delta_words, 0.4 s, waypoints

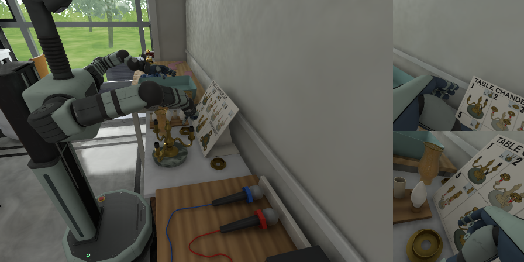R -38 545 933, -30 92 25, 66 1 76, 49, tips 13 -3 105, 13 81 106, 5 37 62, -9 34 55. L -152 331 1078, 79 40 -46, -51 2 -86, 81, tips 13 10 103, 18 -89 104, 3 -89 105, -11 -90 102. Base. Camera 648, 1 55 83, 100 -1 0

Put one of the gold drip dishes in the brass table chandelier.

R left 3 down 17 away 21 tipaway 0 close 1t500500500i499500499m500500500r500500500 L right 0 tipaway 0 B500500500
